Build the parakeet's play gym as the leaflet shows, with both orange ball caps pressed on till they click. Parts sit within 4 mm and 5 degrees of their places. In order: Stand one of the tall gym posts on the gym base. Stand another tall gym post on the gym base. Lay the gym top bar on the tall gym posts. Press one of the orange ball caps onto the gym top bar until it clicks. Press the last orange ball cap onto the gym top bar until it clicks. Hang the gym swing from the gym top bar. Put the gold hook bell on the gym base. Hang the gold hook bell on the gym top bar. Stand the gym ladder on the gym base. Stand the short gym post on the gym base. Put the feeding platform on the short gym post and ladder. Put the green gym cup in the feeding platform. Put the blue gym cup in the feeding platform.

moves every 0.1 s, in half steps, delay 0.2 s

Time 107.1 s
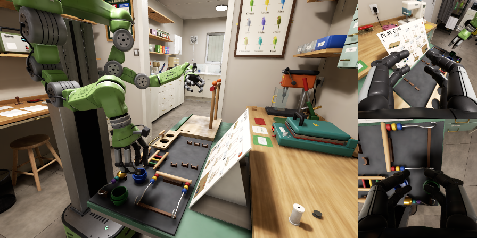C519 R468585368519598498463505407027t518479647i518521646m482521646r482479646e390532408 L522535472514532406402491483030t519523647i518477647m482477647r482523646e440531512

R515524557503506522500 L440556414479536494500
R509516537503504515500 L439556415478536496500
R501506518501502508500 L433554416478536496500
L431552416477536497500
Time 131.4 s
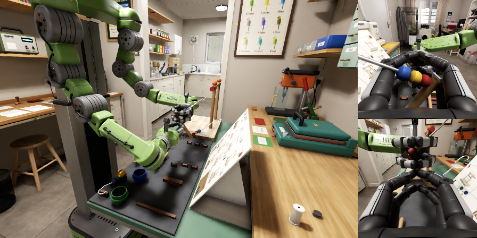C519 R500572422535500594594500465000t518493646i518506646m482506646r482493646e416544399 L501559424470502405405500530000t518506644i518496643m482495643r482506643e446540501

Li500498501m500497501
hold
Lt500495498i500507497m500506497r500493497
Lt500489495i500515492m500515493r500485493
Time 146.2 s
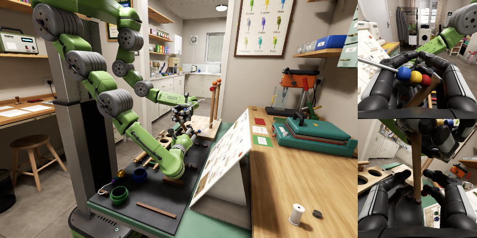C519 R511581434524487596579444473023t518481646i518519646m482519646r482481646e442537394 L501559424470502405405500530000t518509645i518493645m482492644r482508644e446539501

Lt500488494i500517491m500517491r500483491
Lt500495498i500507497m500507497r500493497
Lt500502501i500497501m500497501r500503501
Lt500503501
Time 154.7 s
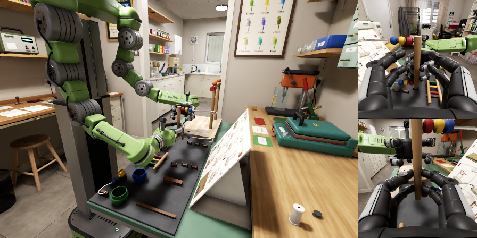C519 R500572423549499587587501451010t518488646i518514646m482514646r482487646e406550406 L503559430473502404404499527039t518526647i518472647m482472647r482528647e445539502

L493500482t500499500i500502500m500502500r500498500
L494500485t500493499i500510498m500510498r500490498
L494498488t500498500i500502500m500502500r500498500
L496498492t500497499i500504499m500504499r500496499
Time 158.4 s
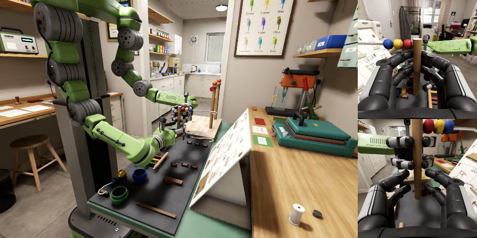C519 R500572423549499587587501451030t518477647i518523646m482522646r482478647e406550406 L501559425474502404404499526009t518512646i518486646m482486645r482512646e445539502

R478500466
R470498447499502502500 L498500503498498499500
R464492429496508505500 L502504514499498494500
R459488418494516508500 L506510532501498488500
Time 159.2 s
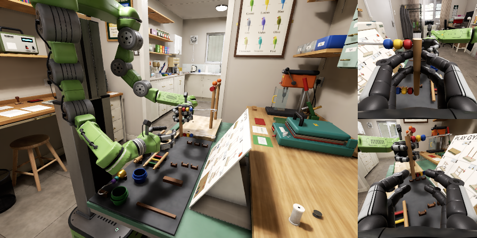C519 R487569396564510576576506435030t518477647i518523646m482522646r482478647e399550406 L505563438478508403404514522009t518512646i518486646m482487645r482512646e444540504

R465476415491534518500 L514532594505488461500
R463476414491534518500 L507530589505488461500
R464476412489534517500 L504528584505486464500
R463476414489534517500 L500526578504484465500
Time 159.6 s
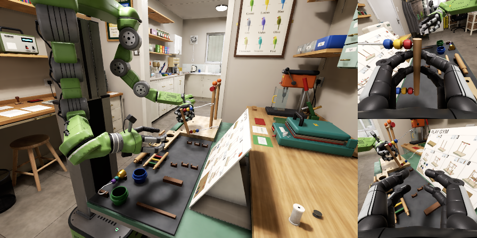C519 R481566380577522560560509420030t518477647i518523646m482522646r482478647e394549409 L508569455489514402408536516009t518512646i518486646m482487645r482512646e441541507

R463476414489534517500 L498524574504484465500
R465476415488534519500 L497522573505482464500
R466476413488534519500 L496522570505480464500
R466476413488536519500 L496520568504480465500
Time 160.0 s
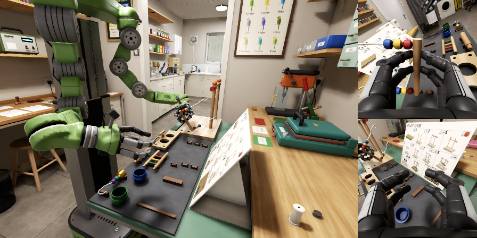C519 R474561362585536539538509408030t518477647i518523646m482522646r482478647e393547409 L509575470505518402418557507009t518512646i518486646m482487645r482512646e436543507

R464476412489536517500 L496516565503478467500
R465476415489534517500 L497514563504478468500
R467476419489534517500 L499512560504476468500
R470478424489532517500 L502510560504474468500
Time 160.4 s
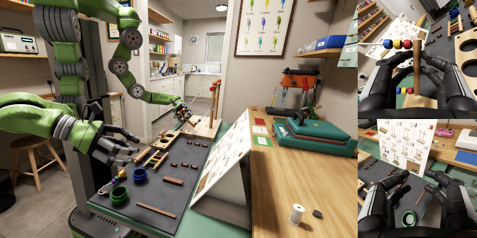C519 R467557343586549515514506401030t518477647i518523646m482522646r482478647e394545406 L509579484524517404434575497009t518512646i518486646m482487645r482512646e431544506

R477484442492524514500 L505506559506474469500
R484488462494516508500 L509504560506474472500
R492494481 L515502559506472472500
R496496495499504502500 L521498559506470472500
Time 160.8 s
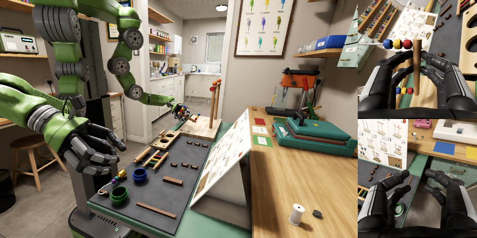C519 R462554330582557498497501400030t518477647i518523646m482522646r482478647e394544403 L510580497544513411453588489009t518512646i518486646m482487645r482512646e429546504

L527494561507468475500
L534492561507468478500
L541488562509468479500
L549484561510466480500i500522489r500479490
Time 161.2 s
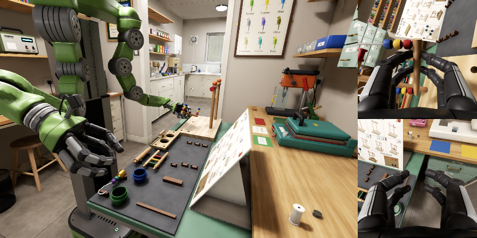C519 R462554329582557496495500400030t518477647i518523646m482522646r482478647e394544402 L517579509564507423473595486009t518512646i518486646m482487645r482512646e429547504

L560480563512464481500
L568478565513464483500
L577472567514466485500
L581472565514466488500
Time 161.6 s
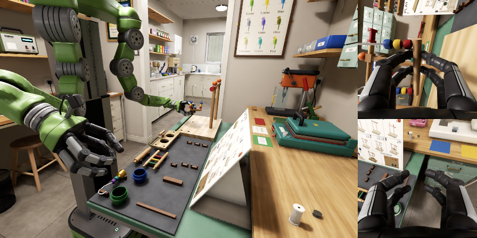C519 R462554329582557496495500400030t518477647i518523646m482522646r482478647e394544403 L529576523580502441489599489009t518512646i518487646m482487645r482512646e431548506

L582472561515468491500
L577472554512472494500
L560478541510478497500
L539484528507486498500
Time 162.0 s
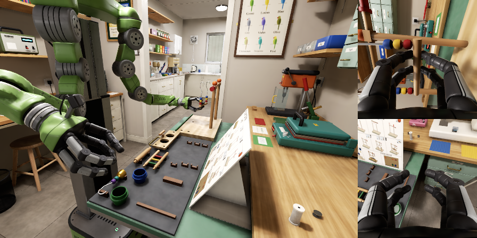C519 R462554330582557496495500400030t518477647i518523646m482522646r482478647e394544403 L546570535591501459498600497009t518512646i518487646m482487645r482512646e436549510

L517492513504492498500
hold
L498498499
hold
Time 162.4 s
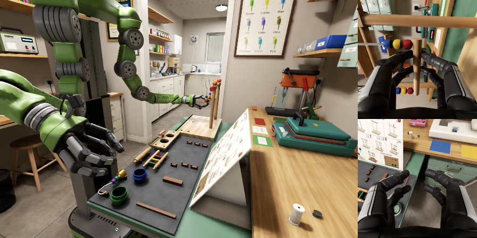C519 R462554330582557496495500400030t518477647i518523646m482522646r482478647e394544403 L552569539594501465499600500009t518512646i518487646m482487645r482512646e437548512

L500498500
hold
L503498500
L507498498
L514498495
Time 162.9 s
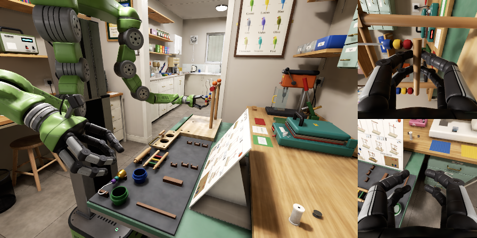C519 R462554330582557496495500400030t518477647i518523646m482522646r482478647e394544403 L552568539594501465499600500009t518512646i518487646m482487645r482512646e438548512

L520500493
L525500491
L527498491501500498500
L525498491
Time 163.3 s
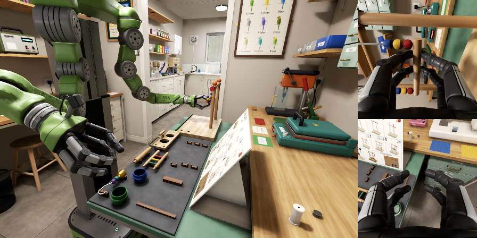C519 R462554330582557496495500400030t518477647i518523646m482522646r482478647e394544403 L556569538594501465499600500009t518512646i518487646m482487645r482512646e440548513

L520500493
L518502493
L515502494
L511504496
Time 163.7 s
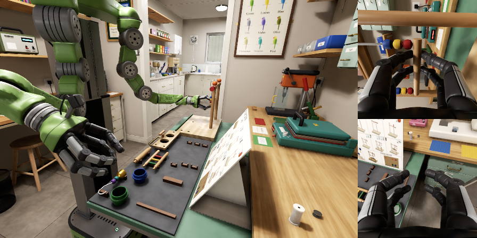C519 R462554330582557496495500400030t518477647i518523646m482522646r482478647e394544403 L561569536594501465500600500009t518512646i518487646m482487645r482512646e443548514

L508508496
L507508498
L504510498
L501514498
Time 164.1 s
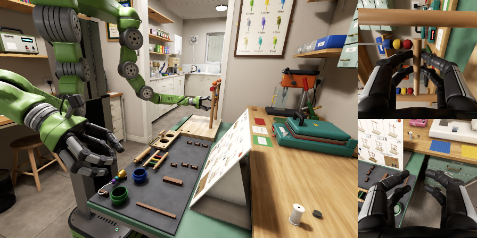C519 R462554330582557496495500400030t518477647i518523646m482522646r482478647e394544403 L564571535594500465500600500009t518512646i518487646m482487645r482512646e445548515

L500514500
L499510502
L497508500
L497506500
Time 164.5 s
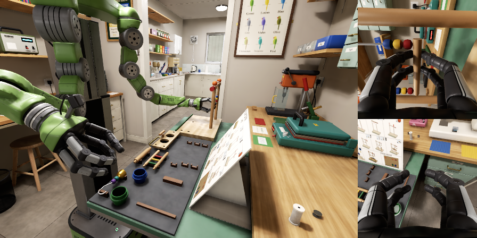C519 R462554330582557496495500400030t518477647i518523646m482522646r482478647e394544403 L565573535594500465500600500009t518512646i518487646m482487645r482512646e446548516

hold
hold
hold
hold
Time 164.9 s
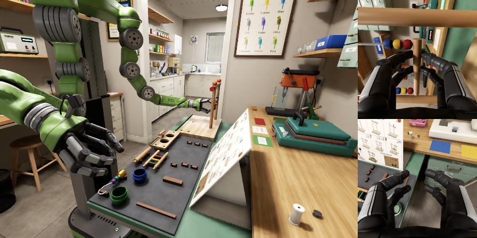C519 R462554330582557496495500400030t518477647i518523646m482522646r482478647e394544403 L565574535594501465500600500011t518513646i518486646m482486646r482513646e446549516

Lt500489495i500517492m500516493r500484493
Lt500496499i500506498m500506498r500495498
Lt500501500i500499500m500499500r500501500
Lt500501500i500499500m500499500r500501500
Lt500502500i500498500m500498500r500501500
Li500498500m500498500r500502500
Lt500506500i500494500m500494500r500506500
Lt500508500i500494500m500493500r500508500
Lm500495501
hold
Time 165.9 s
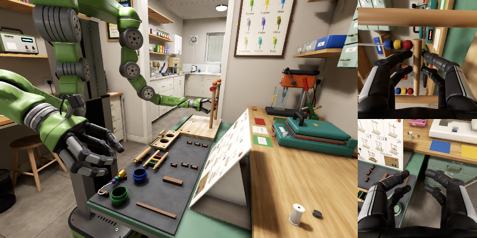C519 R462554330582557496495500400030t518477647i518523646m482522646r482478647e394544403 L565574535594501465500600500023t518519647i518480646m482480646r482519646e446549516

hold
hold
L493498502t500502500i500497500m500498500r500502500
L485498506
L470498510t500502500m500498500
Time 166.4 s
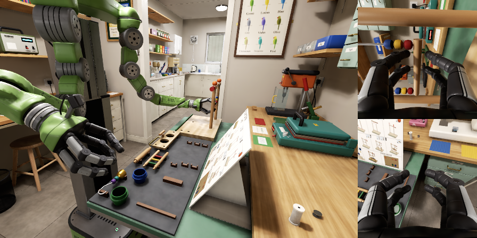C519 R462554330582557496495500400030t518477647i518523646m482522646r482478647e394544403 L564574535594501465500600500030t518523647i518477646m482477647r482523646e446549516

L454500510500502500500
L447502500501506506500
L447506484501512511500
L459510458502518517500
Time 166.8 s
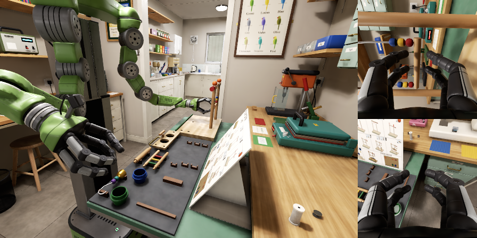C519 R462554330582557496495500400030t518477647i518523646m482522646r482478647e394544403 L556575536593502463498600501034t518525647i518475646m482475647r482525646e441549514

L469514436503524520500
L477516419503528522500
L477518415503530525500
L477516412506532525500
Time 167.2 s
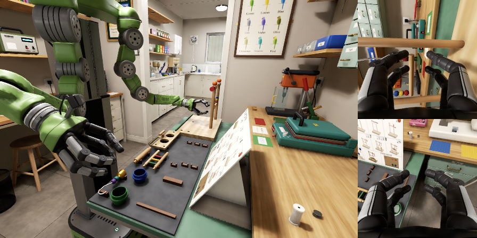C519 R462554329582557496495500400030t518477647i518523646m482522646r482478647e394544403 L549578524585516450484599504034t518525647i518475646m482475647r482525646e436549510

L478514410508532526500
L479514409509530525500
L481514407510530523500
L479512406512530524500
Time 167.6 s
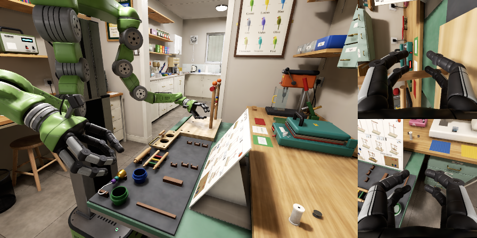C519 R462554329582557496495500400030t518477647i518523646m482522646r482478647e394544403 L543583502566535434467593516034t518525647i518475646m482475647r482525646e435547508

L479508403515530524500
L477508399516530522500
L476506396517530521500
L476502393521528519500
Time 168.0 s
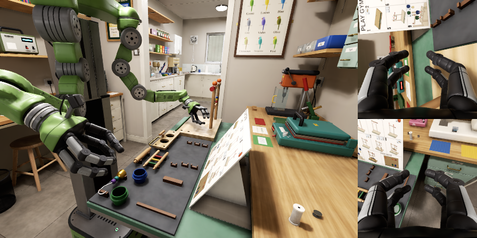C519 R462554329582557496495500400030t518477647i518523646m482522646r482478647e394544403 L539585484548550427458585531034t518525647i518475646m482475647r482525646e436546507

L476498393524526518500
L472496392528522516500
L470492391530518513500
L463486394533514510500
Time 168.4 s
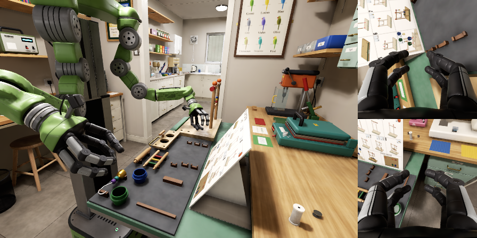C519 R462554329582557496495500400030t518477647i518523646m482522646r482478647e394544403 L533586459525569433455570555034t518525647i518475646m482475647r482525646e439543505

L461482400532508507500
L458480410533502503500
L457480422534496501500
L456478433531490499500
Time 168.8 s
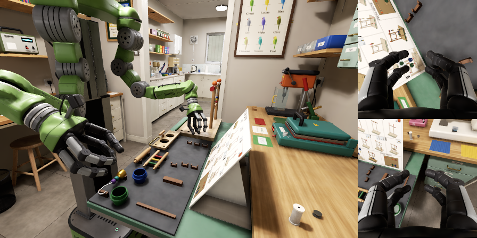C519 R462554329582557496495500400030t518477647i518523646m482522646r482478647e394544403 L525583440520585451455553572034t518525647i518475646m482475647r482525646e441540501

L454478442528488499500
L452480451526486499500
L452482458524482498500
L450486464521480499500
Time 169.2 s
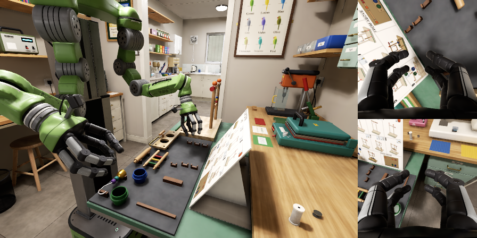C519 R462554329582557496495500400030t518477647i518523646m482522646r482478647e394544403 L516580430524592469450539577034t518525647i518475646m482475647r482525646e442537496

L450486467521480499500
L448486470520480500500
L445486473518478499500
L444488475516478499500
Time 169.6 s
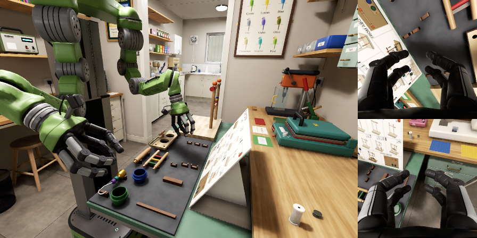C519 R462554329582557496495500400030t518477647i518523646m482522646r482478647e394544403 L505577422529595490438527573034t518525647i518475646m482475647r482525646e442534490

L443490476516478499500
L441490478514476501500
L440492479513476503500
L439494481513476503500
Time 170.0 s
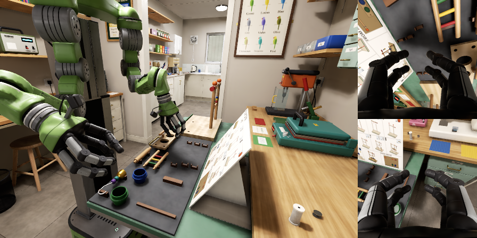C519 R462554329582557496495500400030t518477647i518523646m482522646r482478647e394544403 L494575418530595504428521566034t518525647i518475646m482475647r482525646e441529483

L436496481513476503500
L433494482510476503500
L431496482509474505500
L426498481509474505500
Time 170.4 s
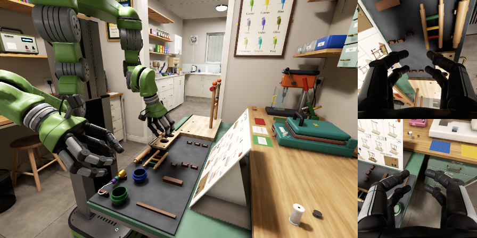C519 R462554329582557496495500400030t518477647i518523646m482522646r482478647e394544403 L481574414527595517417514554034t518525647i518475646m482475647r482525646e439524476

L423500482506474505500
L421502482506474505500
L422502483505476506500
L439502488504482505500
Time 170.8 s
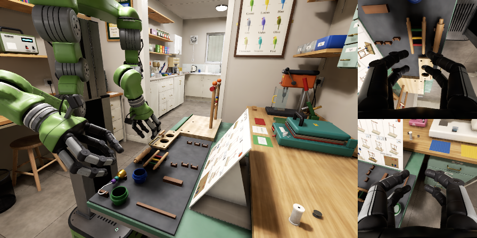C519 R462554329582557496495500400030t518477647i518523646m482522646r482478647e394544403 L465574410521594527408509538034t518525647i518475646m482475647r482525646e437517469

L458500493502486504500
L480500497
hold
hold
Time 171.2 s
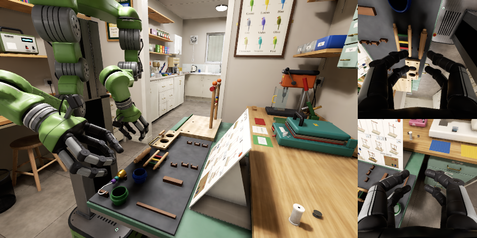C519 R462554329582557496495500400030t518477647i518523646m482522646r482478647e394544403 L456575408516594531404506529034t518525647i518475646m482475647r482525646e435513465

hold
hold
B500499500
B500493498
B500481494
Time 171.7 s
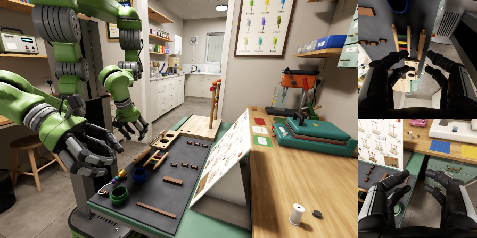C519 R462554329582557496495500400030t518477647i518523646m482522646r482478647e394544403 L456575408515594531404506529034t518525647i518475646m482475647r482525646e435513465

B499467489
B499457486
B499452484
B499453485
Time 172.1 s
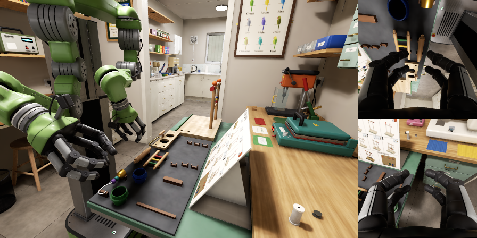C519 R456553321581558494493499400030t518477647i518523646m482522646r482478647e387544392 L451575399516594530405506531034t518525647i518475646m482475647r482525646e430513453

B499459487
B500470490
B500484494
hold
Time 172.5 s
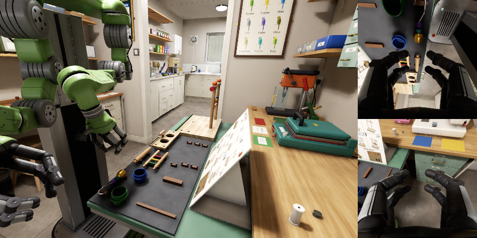C519 R441555299582557491489501401030t518477647i518523646m482522646r482478647e378544377 L440575377518594530406506535034t518525647i518475646m482475647r482525646e423513436

hold
hold
hold
L494500495
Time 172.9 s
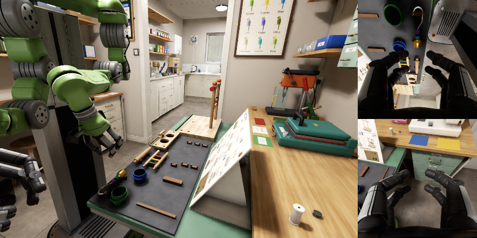C519 R440554299581558490488500401030t518477647i518523646m482522646r482478647e377544376 L439575377517594529407506535034t518525647i518475646m482475647r482525646e422513435

hold
hold
hold
R501496506 L501498506
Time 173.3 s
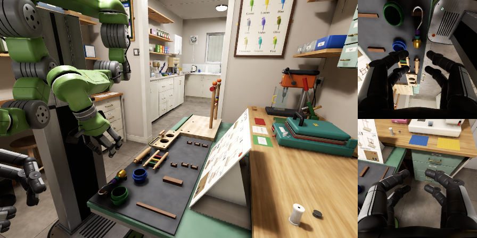C519 R439554297581557491488500401030t518477647i518523646m482522646r482478647e377544375 L438575376518594530407506536034t518525647i518475646m482475647r482525646e422513435

R499502504 L499504504
R499518502e501518498 L499518502e500518497
R497536500e500536500 L497536500e500536497
R499548502e500546500 L499548502e500548500
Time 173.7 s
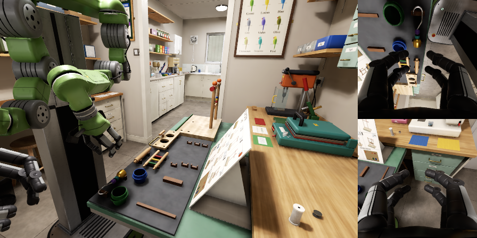C519 R439556298581557490488500401030t518477647i518523646m482522646r482478647e377545376 L439576376517594530407506535034t518525647i518475646m482475647r482525646e422514435

R500550503e499546502 L500552503e500548500
R500548503e500546500 L500548503e500546500
R499538504e500544497 L500540503e500544500
R499524502e501538496 L499524502e500534500
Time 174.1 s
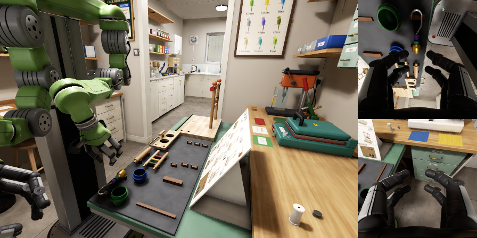C519 R439565298581557491488500401030t518477647i518523646m482522646r482478647e377555376 L439586376518594530407506535034t518525647i518475646m482475647r482525646e422524435

hold
R499500502 L499500502
hold
hold
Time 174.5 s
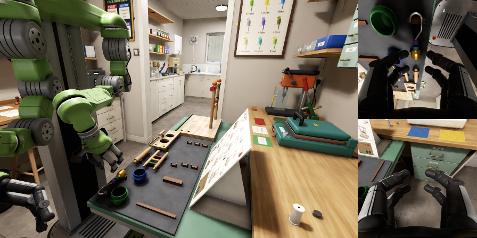C519 R439570297581557490488500401030t518477647i518523646m482522646r482478647e377559375 L439590376518594530407506536034t518525647i518475646m482475647r482525646e422528435

hold
L501508506
L502518507
L506532512
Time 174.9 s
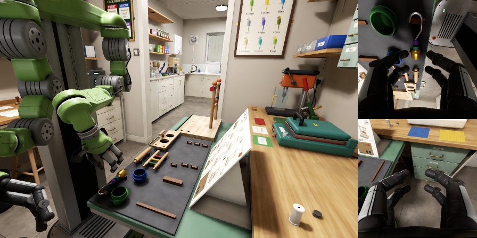C519 R439570298581557490488500401030t518477647i518523646m482522646r482478647e377559375 L439591376517594530407506535034t518525647i518475646m482475647r482525646e422528435

L507540513
L508544516
L506542515
L505536514
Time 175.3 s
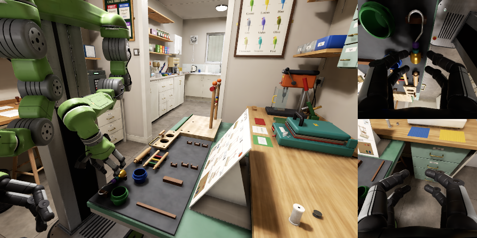C519 R439570298581557490488500401030t518477647i518523646m482522646r482478647e377559375 L440599379517594530407506535034t518525647i518475646m482475647r482525646e423533436

L504530511498500499500
L504520508
L502514507
hold
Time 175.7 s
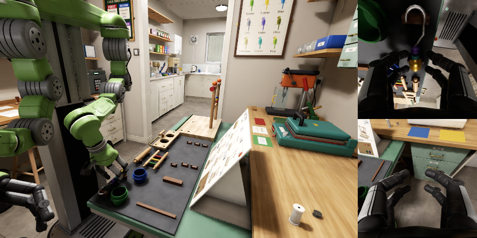C519 R439570298581557490488500401030t518477647i518523646m482522646r482478647e377559375 L441605381518594530407506535034t518525647i518475646m482475647r482525646e423536438

hold
hold
Lt500488500i500505501
Lt500485498i500512497
Lt500484497i500512496
